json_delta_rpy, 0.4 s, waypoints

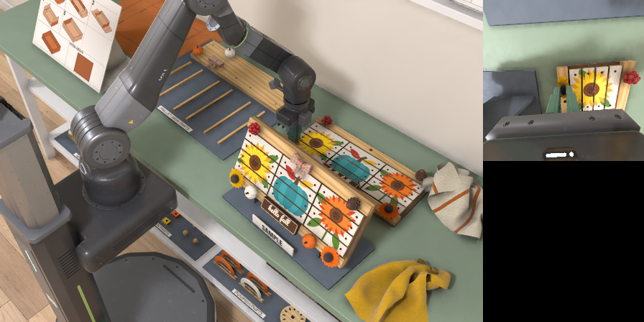R 527 -234 83, 0 -1 -100, 100 -2 0, 11. Base. Camera -407 -930 1229, 49 48 -73, 68 -73 -2

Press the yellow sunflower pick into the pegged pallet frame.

{"arm": {"position": {"x": -0.1, "y": 0.3, "z": -7.6}, "rotation": {"roll": -0.1, "pitch": -0.1, "yaw": 0.0}, "grip": 0.00}, "base": {"forward": 0.1, "left": -0.2, "turn_left": 0.0}}
